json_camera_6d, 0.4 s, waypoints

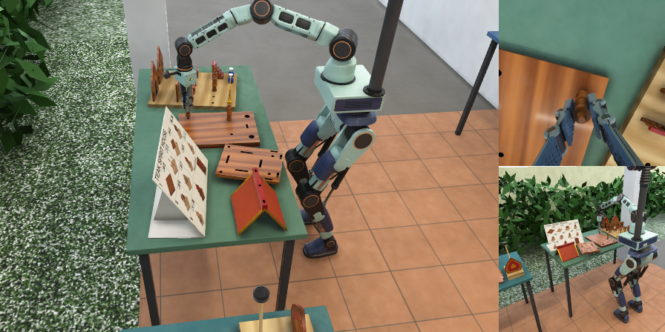R -280 -273 2019, -3 78 62, -60 -51 61, 22. Base. Camera 1903, 4 -77 -63
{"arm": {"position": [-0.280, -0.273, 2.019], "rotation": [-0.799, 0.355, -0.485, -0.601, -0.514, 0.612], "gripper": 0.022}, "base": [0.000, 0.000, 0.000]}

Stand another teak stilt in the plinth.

{"arm": {"position": [-0.281, -0.265, 2.025], "rotation": [-0.799, 0.355, -0.486, -0.600, -0.515, 0.612], "gripper": 0.000}, "base": [0.000, 0.000, 0.000]}
